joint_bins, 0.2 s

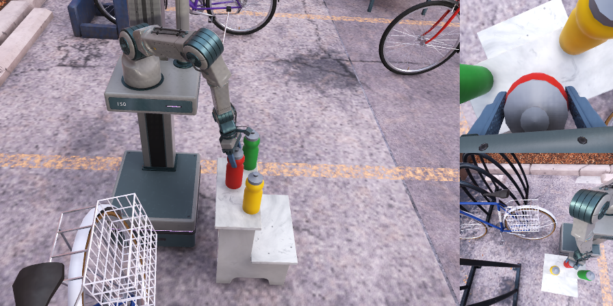R joints -41 66 25 124 -148 29 -54, 228 389 670, 9 29 -95, 95 -30 0, 71. Torso joints 533. Camera 1394 299 1787, -73 4 -68, 0 100 6

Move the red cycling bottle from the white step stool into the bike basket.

127 105 129 139 140 117 126 156 128
